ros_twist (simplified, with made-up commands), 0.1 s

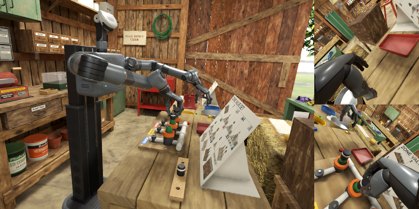R 514 8 141, 0 0 -100, 83 56 0, 23, tips 16 24 124, 25 64 125, 6 64 125, -13 40 67. L 609 414 130, 0 1 -100, -99 17 1, 70, tips 17 -3 124, 27 -90 125, 6 -90 125, -13 -40 67. Base. Camera 784 -913 431, -36 90 -25, 92 38 4

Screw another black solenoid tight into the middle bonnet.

right_twist: {linear: {x: 0.001, y: 0.004, z: -0.008}, angular: {x: 0.00, y: 0.00, z: -0.04}}
right_gripper: {position: 0.021}
right_thumb: {thumb_x: 0.008, thumb_y: 0.054, thumb_z: -0.012}
right_index: {index_x: -0.002, index_y: -0.033, index_z: -0.009}
right_middle: {middle_x: 0.000, middle_y: -0.027, middle_z: -0.009}
right_ring: {ring_x: 0.000, ring_y: 0.000, ring_z: -0.022}
left_twist: {linear: {x: 0.000, y: 0.000, z: 0.000}, angular: {x: 0.00, y: 0.00, z: 0.00}}
left_gripper: {position: 0.070}
left_thumb: {thumb_x: 0.000, thumb_y: 0.000, thumb_z: 0.000}
left_index: {index_x: 0.000, index_y: 0.000, index_z: 0.000}
left_middle: {middle_x: 0.000, middle_y: 0.000, middle_z: 0.000}
left_ring: {ring_x: 0.000, ring_y: 0.000, ring_z: 0.000}
cmd_vel: {linear: {x: 0.000, y: 0.000}, angular: {z: 0.00}}
